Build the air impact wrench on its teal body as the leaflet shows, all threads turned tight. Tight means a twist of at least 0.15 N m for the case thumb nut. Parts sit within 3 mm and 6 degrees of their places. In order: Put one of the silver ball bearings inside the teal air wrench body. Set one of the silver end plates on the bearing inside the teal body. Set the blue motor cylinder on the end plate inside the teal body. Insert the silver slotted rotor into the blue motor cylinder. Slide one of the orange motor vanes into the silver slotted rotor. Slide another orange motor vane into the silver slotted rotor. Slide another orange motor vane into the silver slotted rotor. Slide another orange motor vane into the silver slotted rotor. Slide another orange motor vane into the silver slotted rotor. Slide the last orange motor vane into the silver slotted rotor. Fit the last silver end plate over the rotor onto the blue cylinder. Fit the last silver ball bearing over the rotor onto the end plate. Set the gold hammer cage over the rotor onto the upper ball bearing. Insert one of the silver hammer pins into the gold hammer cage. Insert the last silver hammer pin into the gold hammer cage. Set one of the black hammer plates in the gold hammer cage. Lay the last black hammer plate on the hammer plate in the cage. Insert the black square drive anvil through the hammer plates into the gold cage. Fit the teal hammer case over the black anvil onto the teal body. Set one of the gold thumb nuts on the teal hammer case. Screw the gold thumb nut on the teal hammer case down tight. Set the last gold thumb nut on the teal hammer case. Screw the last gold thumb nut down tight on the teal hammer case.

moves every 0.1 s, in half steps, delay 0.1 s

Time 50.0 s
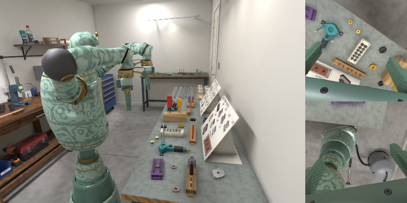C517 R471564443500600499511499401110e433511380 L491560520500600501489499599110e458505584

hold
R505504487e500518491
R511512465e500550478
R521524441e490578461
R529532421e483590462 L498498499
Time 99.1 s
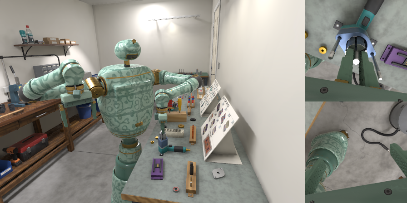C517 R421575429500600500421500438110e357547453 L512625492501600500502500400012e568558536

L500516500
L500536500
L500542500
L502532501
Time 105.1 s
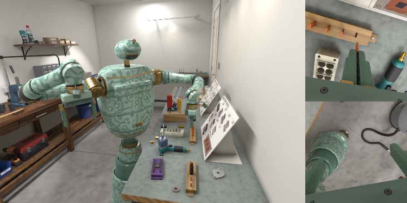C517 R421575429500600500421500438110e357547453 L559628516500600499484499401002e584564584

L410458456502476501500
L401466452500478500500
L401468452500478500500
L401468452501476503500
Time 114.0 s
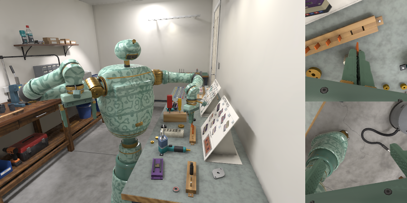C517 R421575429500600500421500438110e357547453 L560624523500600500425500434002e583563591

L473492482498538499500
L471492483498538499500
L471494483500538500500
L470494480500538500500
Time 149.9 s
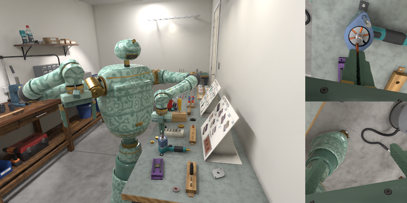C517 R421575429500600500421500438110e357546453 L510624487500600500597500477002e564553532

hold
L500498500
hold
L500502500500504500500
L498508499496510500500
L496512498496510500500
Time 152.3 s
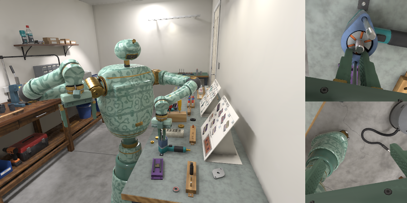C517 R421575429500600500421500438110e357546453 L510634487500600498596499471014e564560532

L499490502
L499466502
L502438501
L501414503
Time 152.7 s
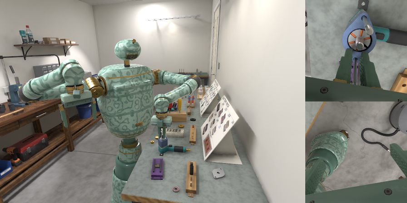C517 R421575429500600500421500438110e357546453 L510629487500600498596499471014e564558532

L508410511500494500500
L526426529500482500500
L542454546502472501500
L551480558503466499500
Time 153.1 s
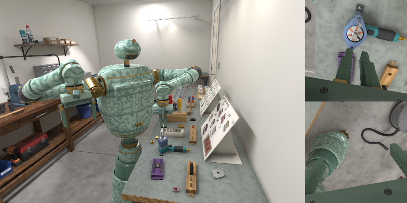C517 R420575429500600500421500438110e357546453 L514612491500600497598499480014e567545537

L556498562503464499500e541492570
L554508561502462501500
L554514561502462501503
L553518559502462501500
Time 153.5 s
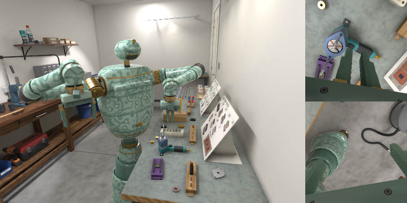C517 R421575429500600500421500438110e357547453 L525612503500600498600500507015e576542551

L552522560503462499500
L552524560503462499500
L553522559502464501500
L553522559502464501500
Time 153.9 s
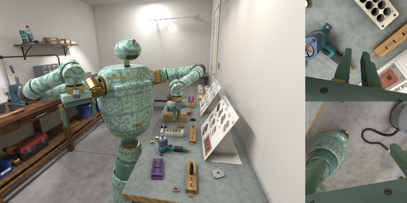C517 R421575429500600500421500438110e357547453 L537616516500600499594500534017e581544568

L551522558500462500500
L550520557501462498500
L551520558503462499500
L553522559502464501500
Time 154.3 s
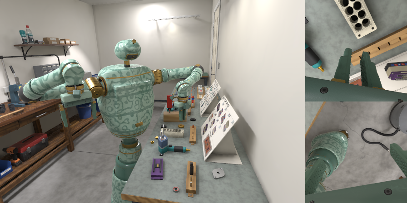C517 R421575429500600500421500438110e357547453 L548621528500600499581500559017e584548587

L551522558500464500500
L553522559501462498500
L553520559501464498500
L553520559500464500500
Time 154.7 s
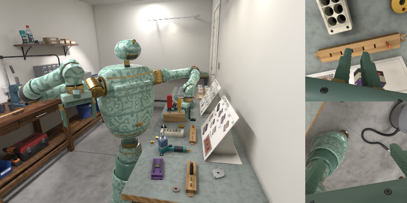C517 R421575429500600500421500438110e357547453 L560626541500600500562500579017e581553606

L552522556500462500500
L548526551501462498500
L539534542501464498500
L526542529500468500500
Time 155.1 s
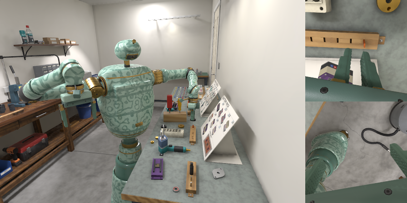C517 R421575429500600500421500438110e357547453 L570631552500600500538500593017e575557621

L512540515500474500500
R500500500 L506522505
L502506501
L500500500500500500500
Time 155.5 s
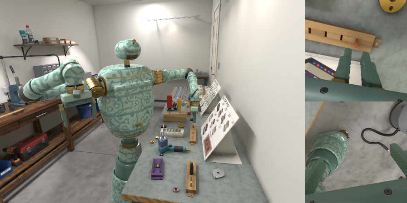C517 R421575429500600500421500438110e357547453 L573638555500600500524500597017e573558623

hold
L500504500
L499520497
L499532497
L498534499
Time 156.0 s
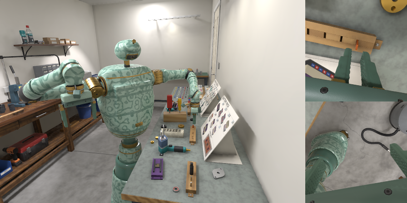C517 R421575429500600500421500438110e357547453 L573641555500600500523500597017e574558622

L498526499
L500512500
hold
hold
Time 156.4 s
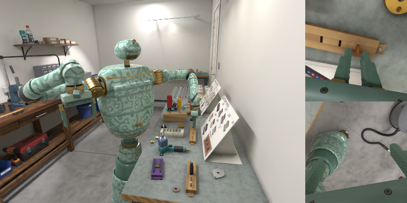C517 R421575429500600500421500438110e357547453 L573646555500600500523500597017e575559620

L500500500500500500483
hold
hold
hold
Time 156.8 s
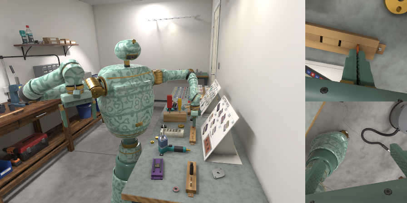C517 R421575429500600500421500438110e357547453 L573646555500600500523500597002e575559620

L498494499
L500478500
L500466500
L499462502
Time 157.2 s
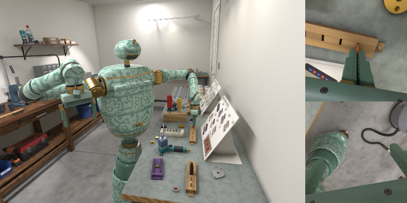C517 R421575429500600500421500438110e357547453 L573643555500600500524500597002e575559621

L499468502
L500482500
hold
hold
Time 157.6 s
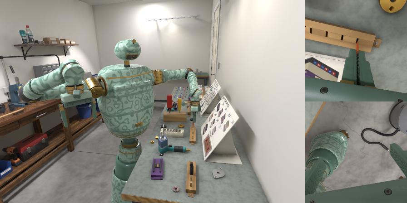C517 R421575429500600500421500438110e357547453 L573637555500600500524500597002e574558623

hold
L499474502
L496446498500502500500
L481434479500506500500
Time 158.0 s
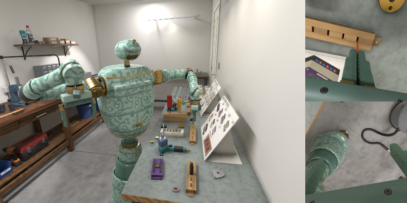C517 R421575429500600500421500438110e357547453 L573634555500600500524500597002e573558624

L465436459502510501500
L445454436502514501500e538474430
L434476423500518500500e543466403
L426486415500520500500
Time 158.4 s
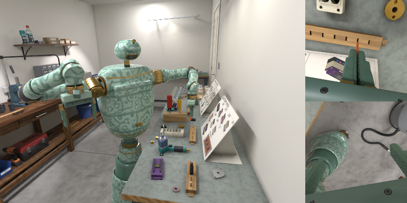C517 R421575429500600500421500438110e357547453 L564622544500600500532500595002e577555617

L426490417499520502500
L426490417499518502500
L426490417499518502500
L426488415499520502500
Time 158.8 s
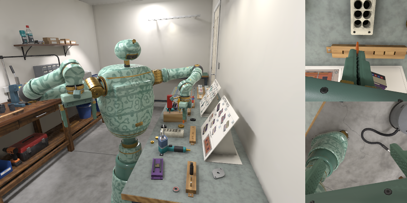C517 R421575429500600500421500438110e357547453 L549620527501600501545499589002e583548590

L426488415499520502500
L426488415497518501500
L426490415497518501500
L428490416499520502500
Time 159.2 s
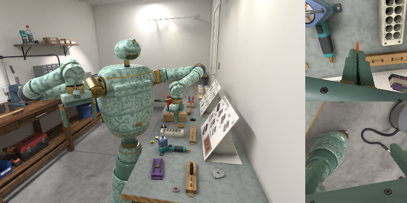C517 R421575429500600500421500438110e357547453 L533617508501600501557499582002e580544563

L428492416498520504500
L437502425498516504500
L449516438497514501500
L466536460497510501500
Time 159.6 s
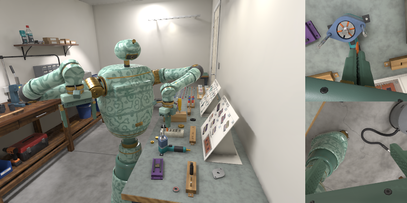C517 R421575429500600500421500438110e357547453 L519617492500600501567499574002e570543542

L485548481
L496534494
hold
L500500500
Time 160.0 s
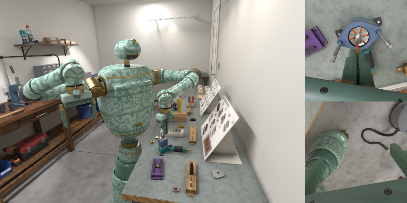C517 R421575429500600500421500438110e357547453 L515624488500600500570500572002e566549535

hold
hold
L500504500500506500500
L500510500500510500500
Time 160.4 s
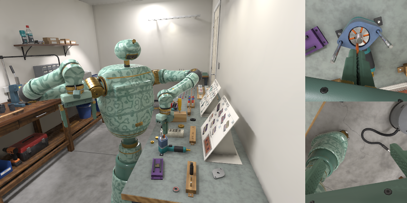C517 R421575429500600500421500438110e357547453 L515624488500600500570500572002e566549535

L500512500500508500500
L500512500
L500508500
hold
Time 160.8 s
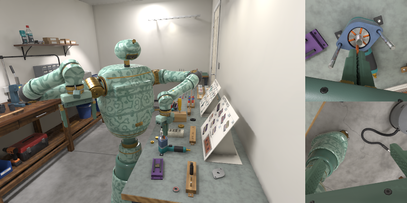C517 R421575429500600500421500438110e357547453 L515627488500600500573500568002e566551535

hold
hold
L499512502
L499524502
L500528500
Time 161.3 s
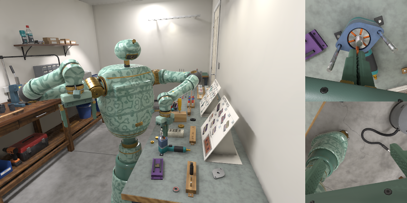C517 R421575429500600500421500438110e357547453 L515629488500600500573500568002e566552535

L500524500
L499514502
hold
hold
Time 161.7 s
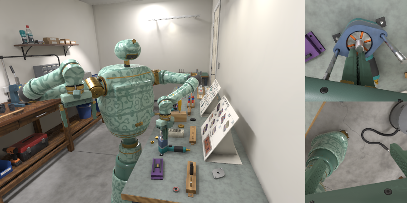C517 R421575429500600500421500438110e357547453 L515633488500600500573500568002e566555534

hold
L500500500500500500512
hold
hold
hold
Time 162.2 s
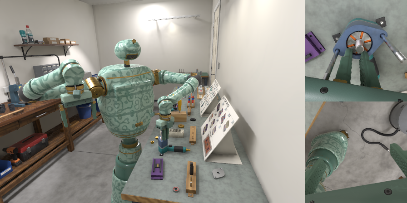C517 R421575429500600500421500438110e357547453 L515633488500600500573500568014e566555534

L500490500
L500476500
L500468500
L499466502
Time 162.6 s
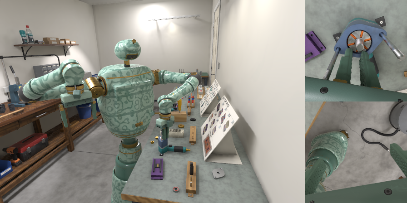C517 R421575429500600500421500438110e357547453 L515631488500600500573500568014e566554534

L501472503
hold
L500496500
hold
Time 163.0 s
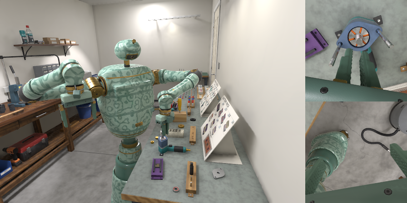C517 R421575429500600500421500438110e357547453 L515626488500600500573500568014e566550535

hold
L499474502
L503448504e501468507
L512426508500502500500e508458520
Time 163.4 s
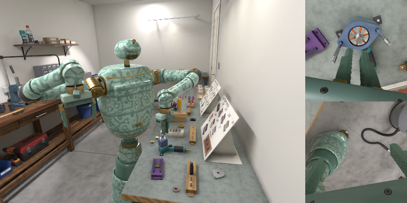C517 R421575429500600500421500438110e357547453 L515622488500600500573500568014e566549535

L525420517500504500500
L550430534500508500500
L568450551501510498500
L579460556501512498500
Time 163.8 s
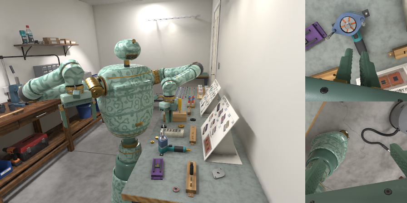C517 R421575429500600500421500438110e357547453 L523607493500600499576501565014e570539543

L583462558501512498500
L583462558500512500500
L582464560502510501500
L584464561503512499500
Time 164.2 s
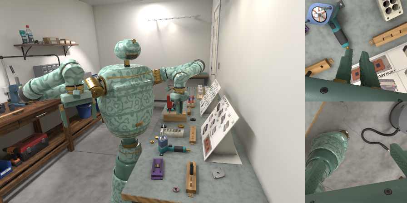C517 R421575429500600500421500438110e357547453 L540599505500600499581501558014e579537563

L584464559501512498500
L581464557501512498500
L583462558501510498500
L583464558503510499500
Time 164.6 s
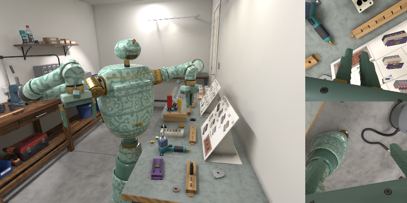C517 R421575429500600500421500438110e357547453 L558591517499600499586501551014e582537584

L583464558503512499500
L584464556501512498500
L583462558502512496500
L581464557502510496500
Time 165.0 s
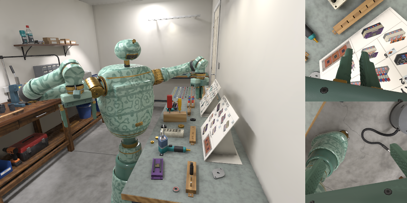C517 R421575429500600500421500438110e357547453 L575583529499600499590501544014e581540600

L579466556501510498500
L568470546503508499500
L553476536503508499500
L528488519
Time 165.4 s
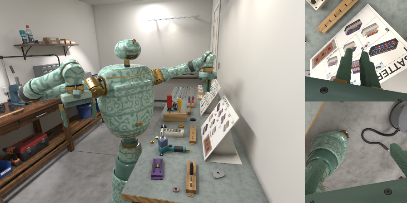C517 R421575429500600500421500438110e357547453 L590576540500600500593500537014e579541608

hold
L501500503
hold
hold
B500499506
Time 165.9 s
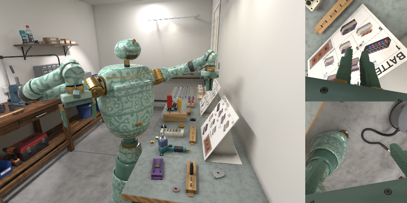C517 R421575429500600500421500438110e357547453 L593575541500600500593500536014e579542609

B499498517
B498497529
B497495540
B497494551
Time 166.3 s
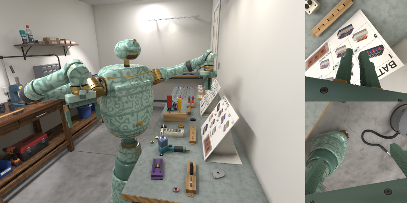C517 R427575427500600500425500433110e361547449 L592575550500600500591500541014e575541615

B497493559
B496492567
B496491573
B496490577
